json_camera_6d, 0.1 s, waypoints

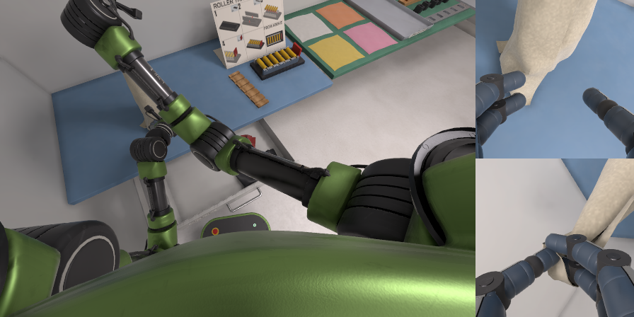R -369 -410 495, -48 -36 80, -20 93 30, 0, tips 0 -3 142, 12 0 144, -12 2 145. L -288 -158 702, -39 -40 83, 78 -62 7, 53, tips 0 35 145, 12 -35 146, -12 -34 146. Base. Head -9 66. Camera 1544, 0 -41 -91
{"right": {"position": [-0.369, -0.410, 0.495], "rotation": [0.855, 0.012, 0.519, -0.196, 0.934, 0.300], "gripper": 0.000, "thumb": [0.000, -0.003, 0.142], "index": [0.012, 0.000, 0.144], "middle": [-0.012, 0.002, 0.145]}, "left": {"position": [-0.288, -0.158, 0.702], "rotation": [-0.489, -0.674, -0.554, 0.781, -0.621, 0.067], "gripper": 0.053, "thumb": [0.000, 0.035, 0.145], "index": [0.012, -0.035, 0.146], "middle": [-0.012, -0.034, 0.146]}, "base": [0.000, 0.000, 0.000], "head": [-0.149, 1.149]}

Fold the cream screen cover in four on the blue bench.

{"right": {"position": [-0.369, -0.413, 0.510], "rotation": [0.854, 0.013, 0.520, -0.197, 0.933, 0.300], "gripper": 0.000, "thumb": [0.000, 0.020, 0.126], "index": [0.012, -0.018, 0.133], "middle": [-0.012, -0.018, 0.133]}, "left": {"position": [-0.293, -0.151, 0.716], "rotation": [-0.615, -0.655, -0.438, 0.712, -0.701, 0.048], "gripper": 0.048, "thumb": [0.000, 0.033, 0.145], "index": [0.012, -0.032, 0.146], "middle": [-0.012, -0.032, 0.146]}, "base": [-0.001, 0.000, -0.001], "head": [-0.141, 1.146]}
